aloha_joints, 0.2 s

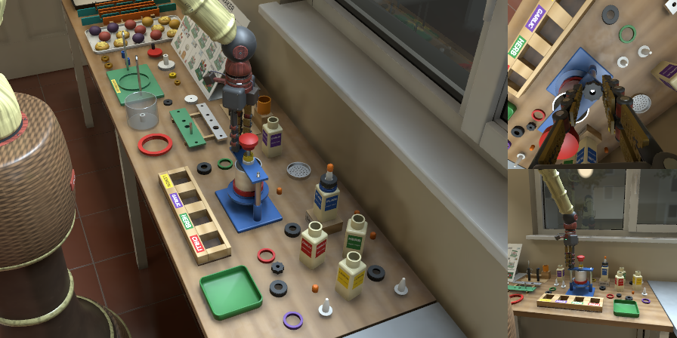R joints 1 26 30 83 0 41 29, 643 -6 1035, 0 0 -100, 49 87 0, 32. Torso joints 378. Base. Camera 515 -1274 2001, 10 76 -64, 99 -12 1
[0.012, 0.446, 0.529, 1.453, 0.002, 0.712, 0.498, 0.24, 0.378, 0.000, 0.000, 0.000]

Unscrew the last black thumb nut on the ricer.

[0.012, 0.447, 0.528, 1.450, 0.002, 0.715, 0.964, 0.30, 0.378, 0.000, 0.000, 0.000]
